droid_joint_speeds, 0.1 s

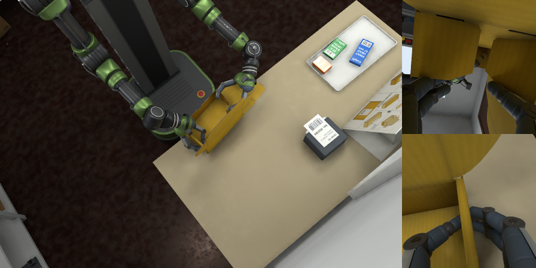R joints -5 -1 84 53 -51 53, 594 -109 852, 70 4 -72, 6 -100 0, 5, tips 0 -13 141, 12 8 144, -12 10 145. L joints 12 4 65 -88 56 -19, 529 82 900, 8 -99 -14, 99 9 -11, 55, tips 0 36 145, 12 -37 146, -12 -35 147. Torso joints 728. Base. Camera 1072 -208 2334, -33 8 -94, 61 78 -14

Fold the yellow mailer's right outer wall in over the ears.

[0.04, 0.04, -0.05, 0.03, -0.08, -0.10, 1.00, 0.000, 0.000, 0.000, 0.000, 0.000, 0.000, 0.000, 0.000, 0.000, 0.00, 0.00, 0.00, 0.00, 0.00, 0.00, 0.58, 0.000, 0.000, 0.000, 0.000, 0.000, 0.000, 0.000, 0.000, 0.000, 0.000, 0.000, 0.001, 0.01]
